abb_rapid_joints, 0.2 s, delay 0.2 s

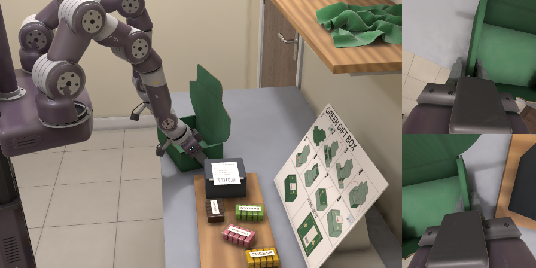R joints -15 32 83 51 25 -20 -10, 485 -106 885, 56 0 -83, -1 -100 -1, 13. L joints -12 53 29 101 9 -25 3, 450 120 895, 38 -2 -92, -1 -100 1, 32. Torso joints 867. Base. Camera -74 -1398 1768, 34 80 -49, 92 -40 -2
T_ROB_R: MoveAbsJ [-15.3,32.2,83.2,50.7,24.6,-20.5,-9.9], vmax, fine, tool0;
T_ROB_R: g_MoveTo 13.3;
T_ROB_L: MoveAbsJ [-12.0,53.2,28.7,100.6,8.5,-25.2,3.0], vmax, fine, tool0;
T_ROB_L: g_MoveTo 32.2;
Set_torso [866.8];
Set_base [0.0,0.0,0.0];

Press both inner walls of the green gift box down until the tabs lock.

T_ROB_R: MoveAbsJ [-15.5,33.4,84.2,49.3,23.7,-22.6,-8.7], vmax, fine, tool0;
T_ROB_R: g_MoveTo 3.9;
T_ROB_L: MoveAbsJ [-13.0,56.4,31.1,97.2,11.3,-39.0,1.6], vmax, fine, tool0;
T_ROB_L: g_MoveTo 0.2;
Set_base [0.0,-0.1,0.0];
